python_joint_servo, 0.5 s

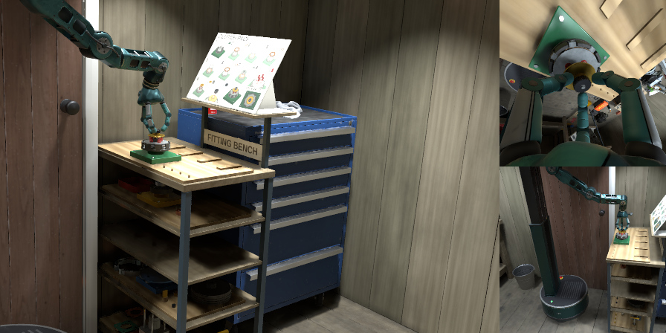R joints 2 47 38 23 -86 84, 609 -21 965, 1 -30 -95, 3 -95 30, 34, tips 0 -26 151, 22 13 152, -22 12 152. Torso joints 842. Base. Camera -872 -1739 1395, 74 63 -24, 66 -75 6
arm.servo_j([0.037, 0.813, 0.658, 0.395, -1.501, 1.471])
arm.gripper.move(0.034)
arm.move_thumb(0.000, -0.026, 0.151)
arm.move_index(0.022, 0.013, 0.152)
arm.move_middle(-0.022, 0.012, 0.152)
torso.move(0.842)
base.move(0.000, 0.000, 0.000)

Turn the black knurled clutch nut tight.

arm.servo_j([0.040, 0.809, 0.665, 0.110, -1.858, 0.295])
arm.gripper.move(0.038)
arm.move_thumb(0.000, -0.028, 0.153)
arm.move_index(0.023, 0.014, 0.152)
arm.move_middle(-0.023, 0.013, 0.152)
